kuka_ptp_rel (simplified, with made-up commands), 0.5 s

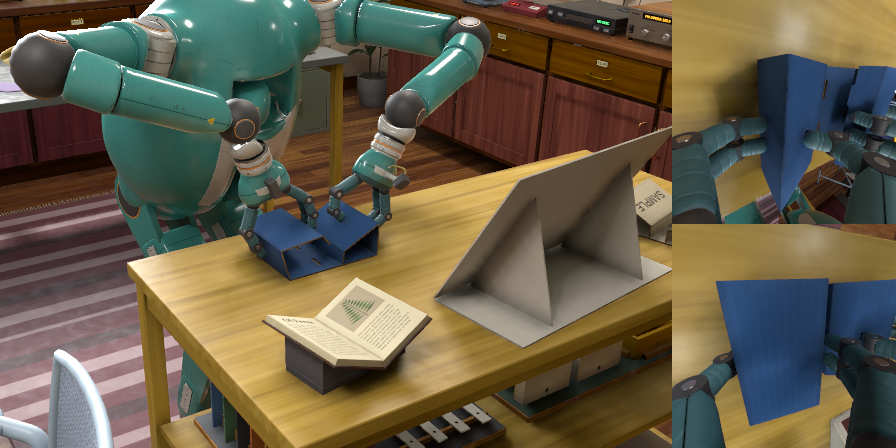R joints 105 90 -93 134 90 -49 -11, 391 -188 52, 7 34 -94, 23 91 35, 85, tips 0 -51 146, 12 51 147, -12 51 147. L joints 104 48 -85 107 -83 49 -28, 425 -55 34, -12 -50 -86, -22 -83 51, 35, tips 0 28 127, 12 -24 130, -12 -24 130. Torso joints 387. Base. Camera 1357 -1132 687, -61 68 -41, 74 67 1

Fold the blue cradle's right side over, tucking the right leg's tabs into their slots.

R: PTP_REL {A1 4.32, A2 -12.35, A3 -0.52, A4 -3.15, A5 -3.12, A6 -15.50, A7 11.56}
R: GRIP(62.6)
R: SET_thumb({thumb_x 0.0, thumb_y 4.8, thumb_z -0.4})
R: SET_index({index_x 0.0, index_y -5.4, index_z -0.9})
R: SET_middle({middle_x 0.0, middle_y -3.5, middle_z -0.3})
L: PTP_REL {A1 0.03, A2 0.03, A3 0.02, A4 -0.01, A5 0.06, A6 0.02, A7 -0.05}
L: GRIP(19.5)
